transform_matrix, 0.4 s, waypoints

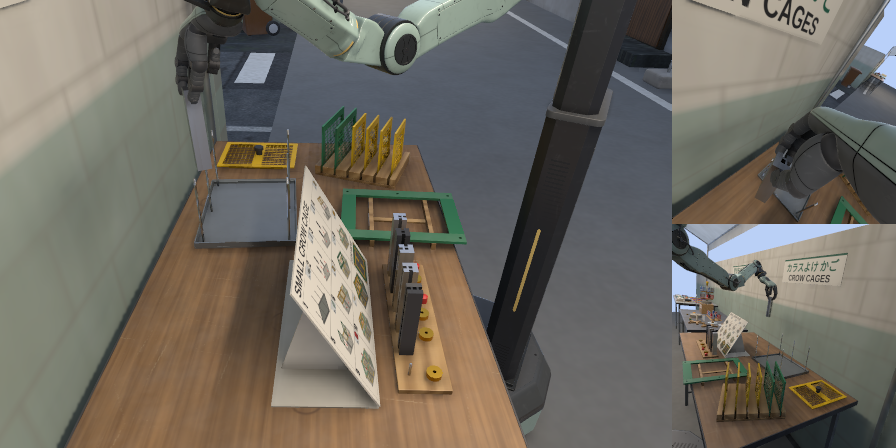R 502 628 453, 15 19 -97, 82 -58 1, 23, tips 20 36 148, 30 78 150, 8 77 151, -13 51 67. Base. Camera -148 1260 737, 40 -74 -55, -87 -49 3
matrix: 0.560 0.816 0.147 0.502 0.793 -0.579 0.190 0.628 0.240 0.011 -0.971 0.453; gripper: 0.023; thumb: 0.020 0.036 0.148; index: 0.030 0.078 0.150; middle: 0.008 0.077 0.151; ring: -0.013 0.051 0.067
base: 0.000 0.000 0.000

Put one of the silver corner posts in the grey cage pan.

matrix: 0.790 0.560 0.248 0.627 0.535 -0.828 0.167 0.537 0.299 0.001 -0.954 0.441; gripper: 0.008; thumb: 0.022 0.055 0.142; index: 0.029 0.069 0.147; middle: 0.008 0.067 0.147
